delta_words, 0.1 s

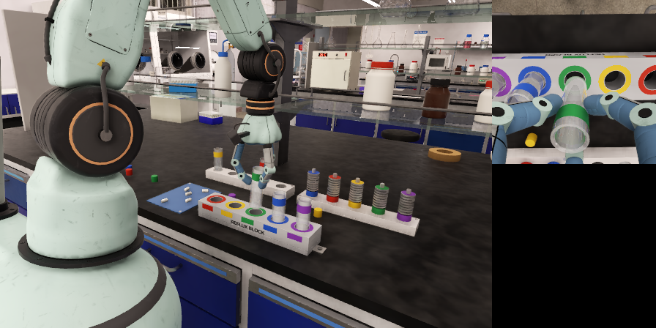R 31 263 695, 0 100 1, -42 -1 91, 23, tips 0 -21 145, 16 9 144, -16 10 144. Base. Camera 1205, 1 31 95, 100 -2 0

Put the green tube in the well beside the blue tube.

R left 1 down 4 near 1 tipnear 1 tipright 1 close 14t500517492i481489488m518487488
